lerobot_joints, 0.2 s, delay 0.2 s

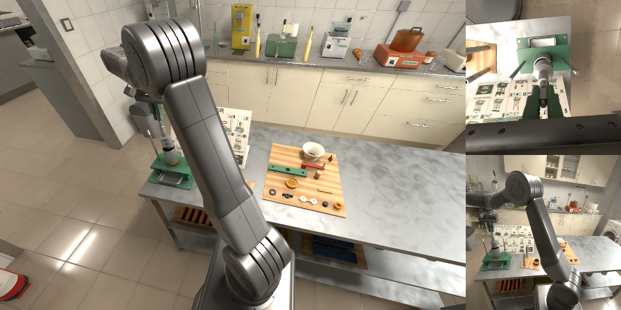R joints -55 40 56 0 84 -126, 457 449 343, 0 0 -100, -1 100 0, 9. Torso joints 538. Base. Head 13 45. Camera -89 22 762, 69 16 -71, 23 -97 0
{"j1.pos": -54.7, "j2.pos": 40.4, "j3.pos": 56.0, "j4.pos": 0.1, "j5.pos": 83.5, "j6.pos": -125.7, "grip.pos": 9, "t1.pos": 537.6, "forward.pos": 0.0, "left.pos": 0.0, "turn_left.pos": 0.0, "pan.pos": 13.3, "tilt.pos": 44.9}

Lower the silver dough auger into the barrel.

{"j1.pos": -54.7, "j2.pos": 40.8, "j3.pos": 57.1, "j4.pos": 0.1, "j5.pos": 82.0, "j6.pos": -125.7, "grip.pos": 0, "t1.pos": 537.6, "forward.pos": -0.2, "left.pos": -0.2, "turn_left.pos": 0.0, "pan.pos": 13.2, "tilt.pos": 45.0}
